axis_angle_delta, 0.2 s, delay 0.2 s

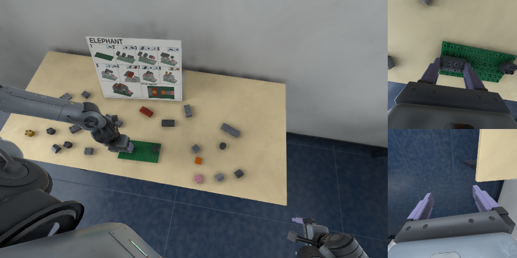R 330 -329 137, 0 0 -100, 84 54 0, 94. L 195 432 39, 0 0 -100, 50 -87 0, 57. Base. Camera 205 34 863, 29 22 -93, 60 -80 0

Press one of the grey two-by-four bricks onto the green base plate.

right position: 0.0 -0.1 0.0
left position: -0.1 0.0 -0.3; rotation: 0.07 0.09 0.99 0.4; gripper: 4.7
base: 0.0 0.0 0.0
